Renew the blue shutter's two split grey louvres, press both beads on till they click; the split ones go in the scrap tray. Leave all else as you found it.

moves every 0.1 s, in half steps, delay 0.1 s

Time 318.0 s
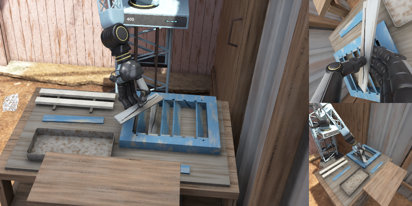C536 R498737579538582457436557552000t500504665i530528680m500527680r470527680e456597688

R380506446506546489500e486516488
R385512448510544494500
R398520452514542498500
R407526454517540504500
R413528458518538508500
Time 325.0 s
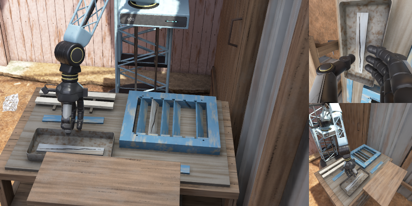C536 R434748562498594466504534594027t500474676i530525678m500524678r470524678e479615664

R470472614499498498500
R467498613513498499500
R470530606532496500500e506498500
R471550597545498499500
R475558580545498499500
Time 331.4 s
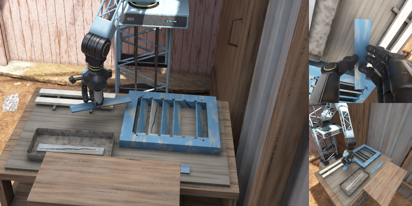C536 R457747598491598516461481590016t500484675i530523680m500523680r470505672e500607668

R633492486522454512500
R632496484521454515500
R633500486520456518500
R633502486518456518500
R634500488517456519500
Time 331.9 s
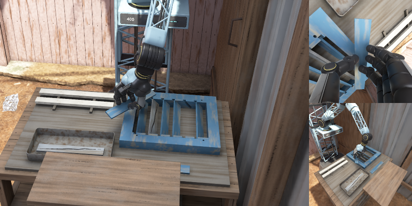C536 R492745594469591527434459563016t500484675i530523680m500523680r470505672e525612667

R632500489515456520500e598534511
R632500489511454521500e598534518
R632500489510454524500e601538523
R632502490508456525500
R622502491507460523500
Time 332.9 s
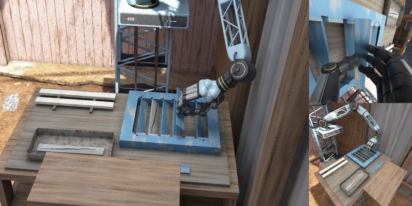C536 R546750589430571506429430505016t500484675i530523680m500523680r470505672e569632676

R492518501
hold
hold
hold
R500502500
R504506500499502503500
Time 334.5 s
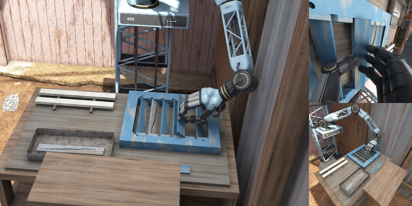C536 R548757590427568506432427507016t500484675i530523680m500523680r470505672e573641674

R507506501
R509506501
R506506500
hold
hold
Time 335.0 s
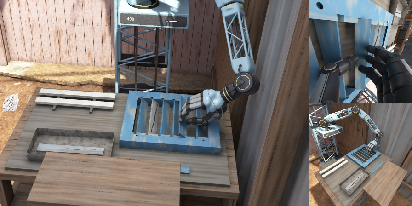C536 R549759590427568506432427507016t500485675i530523680m500523680r470505672e574643673

Rr500501501
Rt500519490i500483494m500482493r500504502
Rt500504497i500491496m500491496r500511504
Rt500493501i500497498m500497498r500515505
Rt500491501i500498498m500498498r500513504
Rt500491501m500498498
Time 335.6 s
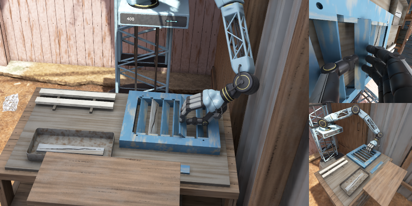C536 R549759589427568506432427507017t500483675i530522679m500522679r470517677e574643673

Rt500490501m500499499
Rt500490502
R503504501t500489502
R504500500t500489502
R509492501m500501501
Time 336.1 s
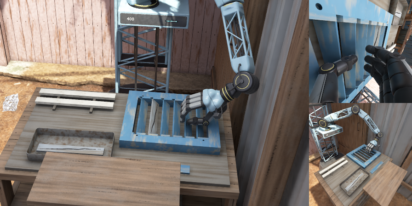C536 R549759589427568506432427507018t500479675i530521678m500521677r470521678e574642673

R513478499t500490503
R509466501500500500500t500492502
R489454505495498487500t500500501e491438525
R466450512491496473500t500505499e483402544
R450450516488494462500t500507499e470382554
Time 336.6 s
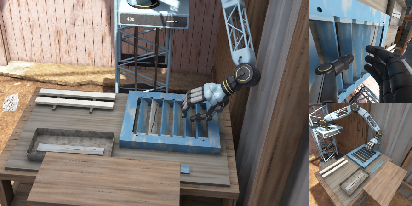C536 R549751590431573504428431508029t500470677i530521678m500522678r470522678e573636676

R447460518488494455500e456384551
R440470518487494453500e438390543
R431478522489494448500e415398529
R425486523492496445500e391406513
R428500519496498450500e385430494
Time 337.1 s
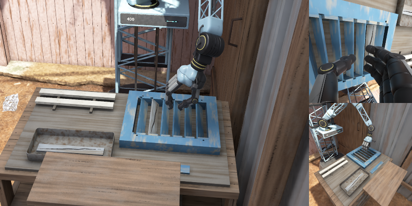C536 R534744595467594492406468508023t500476676i530521678m500522678r470522678e560607688

R438514517502500458500e389460477
R444524517508500462500e396480468
R443526515508500462500e398492462
R440536516510500461500e401506454
R448544515510500466500e415520453
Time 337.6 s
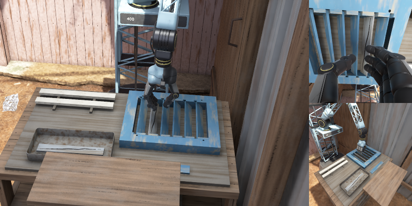C536 R519748599503600495400503507023t500476676i530521678m500522678r470522678e533597683

R471544508506500478500e447524461
R490532502e477520475
R501518502e493510488
Re498504494
R500500500
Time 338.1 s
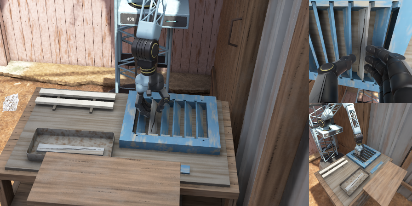C536 R514756600515599499401515508023t500476676i530521678m500522678r470522678e521601675

hold
hold
Rt500505500i500505501m500507500r500505500
Rt500523493i500512500m500510500r500511500
Rt500523493m500511500r500511500
Ri500509500m500508500r500509500
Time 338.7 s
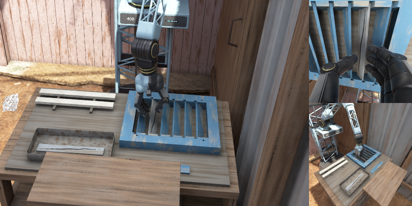C536 R513756600515599499401515508019t500486674i530528678m500529678r470528678e521601675

hold
hold
hold
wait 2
R501514497
R503530497
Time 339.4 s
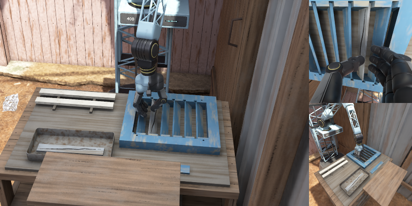C536 R514756600515599499401515508012t500499669i530534678m500535679r470535678e521601675

R506534498
R509528501
R513520499
R514518498
R514516498
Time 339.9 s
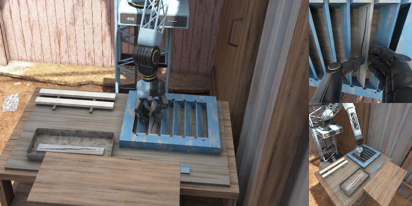C536 R515763600515599499401515508012t500499669i530534678m500535679r470535678e522605671

R513514501
R509510501
hold
hold
Rm500500499
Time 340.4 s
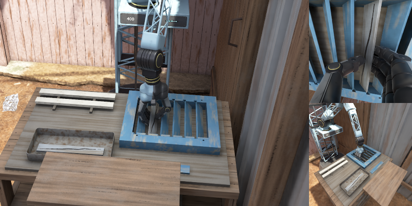C536 R518766600515599499401515508012t500499669i530534678m500534678r470535678e523607670

hold
R502498499
Ri500501500
R502498499
Rt500500501
R500498500
Rt500499500
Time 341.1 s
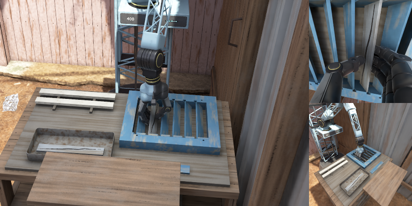C536 R518766600515599499401515508012t500500669i530535678m500535678r470535678e523607670

Rt500499500
Rt500505496i500495500m500497501r500495500
Rt500505497i500497501r500497501
Ri500497501m500497501r500497501
Ri500497501m500497501r500497501
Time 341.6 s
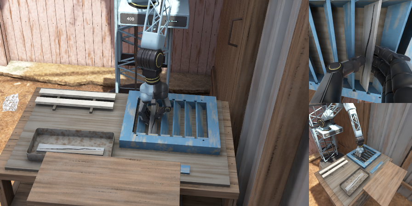C536 R518766600515599499401515508007t500503667i530533679m500533679r470533679e523607670

Ri500497501m500497501r500497501
Rt500501499i500497501m500497501r500497501
Ri500496501m500497501r500496501
Ri500495500m500496500r500495500
Rm500495500
hold
Rt500500501i500497500m500497500
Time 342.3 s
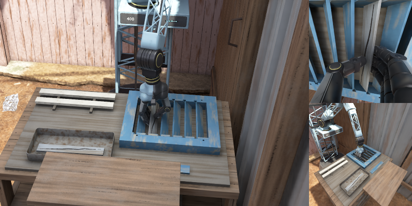C536 R518766600515599499401515508002t500504667i530529681m500529681r470529681e523607670

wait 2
R498500501
R496502502
R494498500
R492494501t500500499
R489490500
R487490501
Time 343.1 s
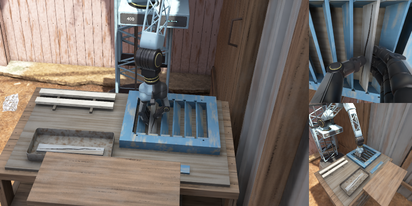C536 R517766600515599499401515508002t500503667i530528681m500529681r470529681e523607670

R487488501
R486486502
R482482503t500502500
R479480502
R478478500
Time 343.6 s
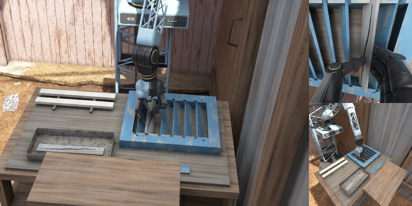C536 R514762600515599499401515508002t500503667i530528681m500528681r470528681e521605672

R478478500
R486486502
hold
Rt500501499
hold
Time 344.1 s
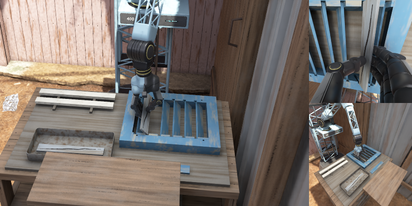C536 R510758600515599499401515508002t500503667i530528681m500528681r470528681e519602673

R498496501
R491480499
R482462499
R470446495491508499500
R460440488480516500500
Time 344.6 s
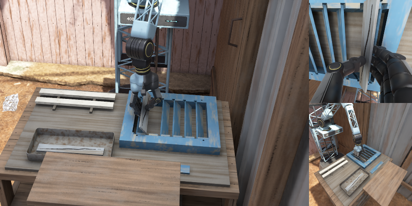C536 R508754600515599499401515508002t500503667i530528681m500528681r470528681e518600675

R452440479466528501500
R449448471458538502500
R458462476464534502500
R469474483475522502500
R480482484481516501500e472484520
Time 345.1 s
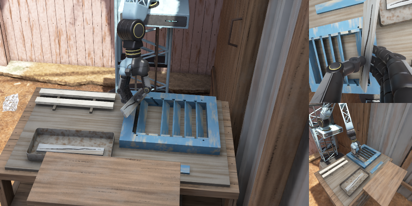C536 R496740594511594468406520527002t500503667i530528681m500528681r470528681e509587688

R481482486481516501500e473486518
R480482489481516501500e456486518
R481484491483514501500e440488516
R485490491487512501500e438492513
R490490491492510501500
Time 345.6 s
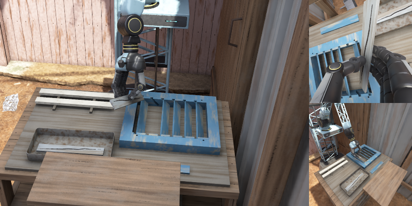C536 R491736590504588452410524536002t500503667i530528681m500528681r470528681e499583692

R491490493494508500500
R489494494494508500500
R486494493491508499500
R490490491491508499500
R490486491491510499500
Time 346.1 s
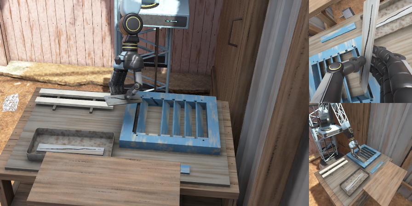C536 R488734588499585447413526542002t500503667i530528681m500528681r470528681e484583694

R490488491491508499500
R492492490492508501500
R488492492492508501500
R491492493492508501500e479504502
R475490482490518502500e494506496
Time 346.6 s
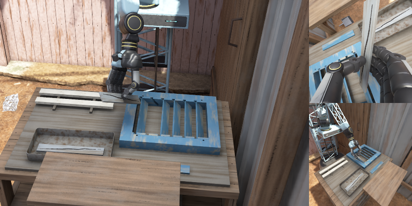C536 R485731586494580441416528547002t500503667i530528681m500528681r470528681e472585696

R448484459485538506500e511512480
R429482443489554509500e515522463
R428490441497556508500e507532454
R429502445502552504500e477546449
R425518445507548491500e447558451
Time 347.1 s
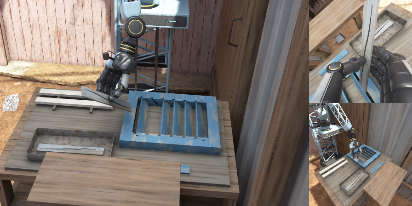C536 R471728575470575441435530570002t500503667i530528681m500528681r470528681e472589690

R417534441509544475500e430568456
R420546442511538463500e414574464
R427548448508530458500e396582474
R430548451507526454500
R433548454505522455500
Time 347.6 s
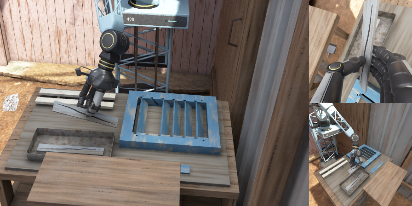C536 R451737561470587460473532591002t500503667i530528681m500528681r470528681e452608679

R439546458504520457500
R449540465504518464500
R457532470503514471500
R475520482501508482500
hold
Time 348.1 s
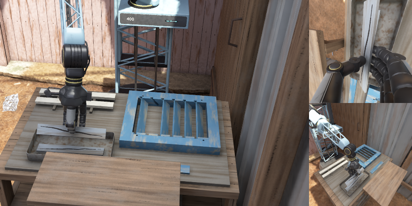C536 R437748551496595469502531595002t500503667i530528681m500528681r470528681e429633676

R500498500
hold
hold
hold
R502516499
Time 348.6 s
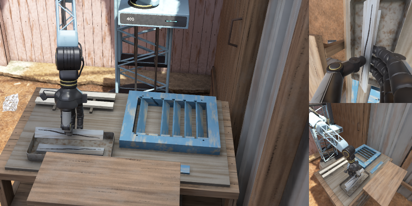C536 R435749550499595469504531595002t500503667i530528681m500528681r470528681e427635676

R502536499
R500546500
R500542500
R501540502
R502536499
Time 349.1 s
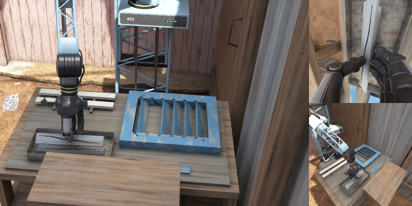C536 R435758550498595469504531595002t500503667i530528681m500528681r470528681e426640674

R502522499
hold
hold
hold
hold
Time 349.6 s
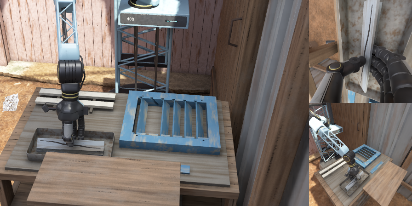C536 R436763550498595469504531595002t500503667i530528681m500528681r470528681e426642673

R501502502
R501506502
R500510500
R500500500
Rt500502499
hold
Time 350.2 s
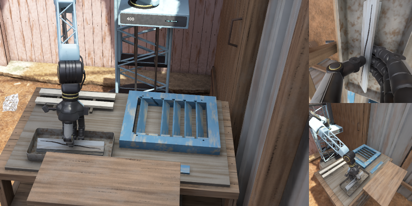C536 R436763550498595469504531595002t500503667i530528681m500528681r470528681e426643673

Rt500503499
hold
Rt500504499
hold
Rt500501500i500499500m500499500r500499500
Rt500499500i500499500m500499500r500499500
Ri500501500m500501500r500501500
Rt500499500
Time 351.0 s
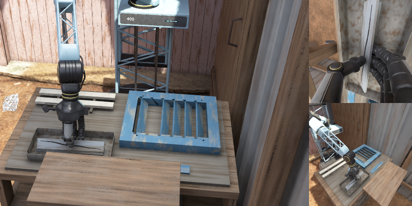C536 R436763550498595469504531595003t500503668i530528681m500528681r470528681e426643673

Rt500499500i500502500m500502500r500502500
Rt500498500i500503500m500503500r500503500
Rt500492501i500506499m500506499r500506499
Rt500477505i500506498m500506498r500506498
Rt500476506i500503497m500504497r500504497
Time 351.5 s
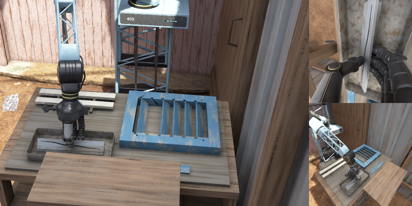C536 R436763550498595469504531595010t500498669i530531680m500532680r470531680e426643673

Rr500501498
Rt500489503i500498498m500498499r500498499
Rt500494502i500497500m500496500r500496500
Ri500497500m500495500r500495500
Rt500497501m500495500r500496500
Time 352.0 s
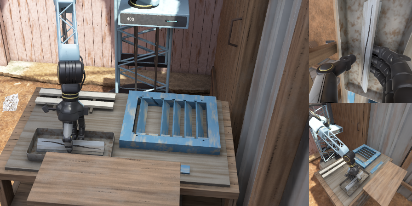C536 R436763550498595469504531595033t500476675i530531678m500532678r470532678e426643673

Ri500498500r500497500
Ri500498500m500497500
Ri500497500r500498500
Ri500497500r500498500
Ri500497500r500497500
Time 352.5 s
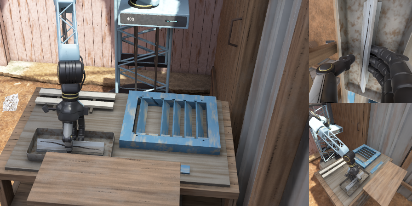C536 R436763550498595469504531595030t500474676i530528678m500527678r470527678e426643673

Ri500497500
hold
Rm500498500
R499498507
R500496520
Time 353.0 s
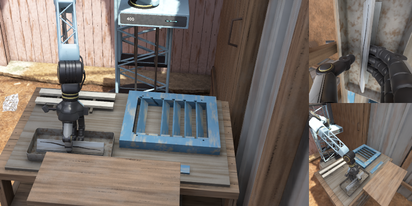C536 R436763550498595469504531595029t500474676i530525678m500526678r470525678e426643673

R502490530
R504480531
R502462521
R499444509
R512436497495498493500
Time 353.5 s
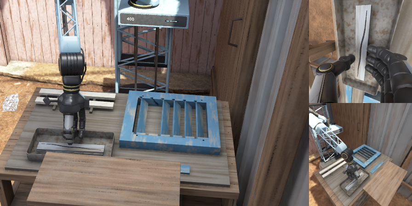C536 R436757556498595468504532595028t500474676i530525678m500525678r470525678e425636678

R529440492486496482500
R554452489474492468500
R575464482463490457500
R583472481463488453500e412572554
R578476480470488454500e420592542
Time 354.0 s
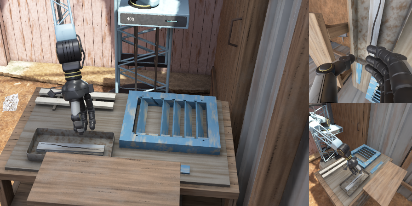C536 R449744553522584451509548587028t500474676i530525678m500525678r470525678e415635688

R574480480478488457500e430612529
R572488476499488461500e459622495
R574496474524484464500e499616455
R584502472537480469500e537598422
R594510472542484481500e565580406
